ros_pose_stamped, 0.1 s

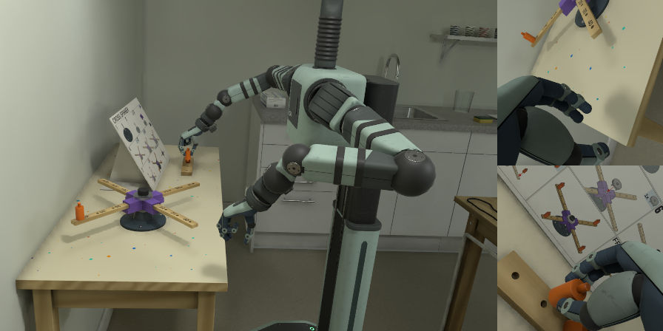R 448 -499 76, 1 1 -100, 100 1 1, 14, tips 13 27 104, 20 54 105, 6 53 105, -8 35 48. L 302 319 117, -1 1 -100, -88 48 2, 34, tips 12 -16 104, 20 -63 106, 5 -63 105, -8 -34 56. Base. Camera 397 1282 620, -11 -94 -31, -99 9 7
right_pose: {position: {x: 0.4479, y: -0.4990, z: 0.0756}, orientation: {x: 0.703, y: 0.711, z: 0.006, w: 0.000}}
right_gripper: {position: 0.0142}
right_thumb: {thumb_x: 0.0128, thumb_y: 0.0266, thumb_z: 0.1039}
right_index: {index_x: 0.0204, index_y: 0.0536, index_z: 0.1051}
right_middle: {middle_x: 0.0056, middle_y: 0.0533, middle_z: 0.1049}
right_ring: {ring_x: -0.0083, ring_y: 0.0355, ring_z: 0.0475}
left_pose: {position: {x: 0.3018, y: 0.3187, z: 0.1169}, orientation: {x: 0.511, y: -0.859, z: -0.007, w: 0.003}}
left_gripper: {position: 0.0344}
left_thumb: {thumb_x: 0.0123, thumb_y: -0.0158, thumb_z: 0.1042}
left_index: {index_x: 0.0202, index_y: -0.0629, index_z: 0.1058}
left_middle: {middle_x: 0.0048, middle_y: -0.0628, middle_z: 0.1055}
left_ring: {ring_x: -0.0080, ring_y: -0.0338, ring_z: 0.0556}
base: {forward: 0.0000, left: 0.0000, turn_left: 0.000}

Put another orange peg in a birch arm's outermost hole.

right_pose: {position: {x: 0.4469, y: -0.4651, z: 0.0959}, orientation: {x: 0.676, y: 0.737, z: 0.007, w: -0.001}}
right_gripper: {position: 0.0000}
right_thumb: {thumb_x: 0.0148, thumb_y: 0.0472, thumb_z: 0.0959}
right_index: {index_x: 0.0183, index_y: 0.0421, index_z: 0.1012}
right_middle: {middle_x: 0.0048, middle_y: 0.0426, middle_z: 0.1001}
right_ring: {ring_x: -0.0083, ring_y: 0.0355, ring_z: 0.0474}
left_pose: {position: {x: 0.3018, y: 0.3186, z: 0.1169}, orientation: {x: 0.511, y: -0.859, z: -0.007, w: 0.003}}
left_gripper: {position: 0.0352}
left_thumb: {thumb_x: 0.0124, thumb_y: -0.0156, thumb_z: 0.1042}
left_ring: {ring_x: -0.0081, ring_y: -0.0338, ring_z: 0.0549}
